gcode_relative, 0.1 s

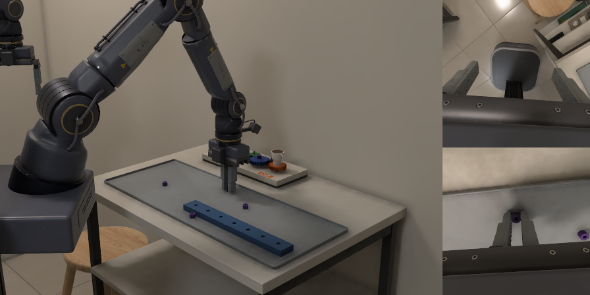R 260 -554 19, 0 0 -100, -77 -64 0, 13. L 445 27 242, 0 0 -100, 0 -100 0, 110. Base. Camera -1173 -498 615, 95 -2 -32, -3 -100 -1

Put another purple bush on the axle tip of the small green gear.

T1 G91 G1 X0.8 Y0.5 Z5.9 A0.0 B0.0 C0.0 S0.0
